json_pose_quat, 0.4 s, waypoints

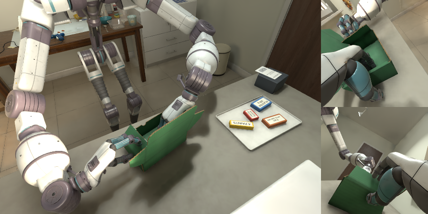R 735 -199 875, -2 87 -49, -2 49 87, 52, tips 21 19 153, 29 91 155, 6 92 154. L 705 9 801, 1 -3 -100, -10 99 -3, 73, tips 21 -11 153, 30 -105 155, 6 -104 154. Base. Camera 1101 -300 1420, -61 39 -69, 58 82 -5
{"right": {"position": [0.735, -0.199, 0.875], "rotation": [0.005, 0.012, -0.863, -0.505], "gripper": 0.052, "thumb": [0.021, 0.019, 0.153], "index": [0.029, 0.091, 0.155], "middle": [0.006, 0.092, 0.154]}, "left": {"position": [0.705, 0.009, 0.801], "rotation": [0.006, -0.050, 0.999, -0.015], "gripper": 0.073, "thumb": [0.021, -0.011, 0.153], "index": [0.030, -0.105, 0.155], "middle": [0.006, -0.104, 0.154]}, "base": [0.000, 0.000, 0.000]}

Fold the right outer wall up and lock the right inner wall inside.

{"right": {"position": [0.735, -0.194, 0.862], "rotation": [0.004, 0.014, -0.911, -0.413], "gripper": 0.045, "index": [0.029, 0.083, 0.155], "middle": [0.006, 0.084, 0.154]}, "left": {"position": [0.704, 0.011, 0.793], "rotation": [0.002, -0.049, 0.999, -0.002], "thumb": [0.021, -0.012, 0.153], "index": [0.030, -0.102, 0.155], "middle": [0.006, -0.107, 0.155]}}
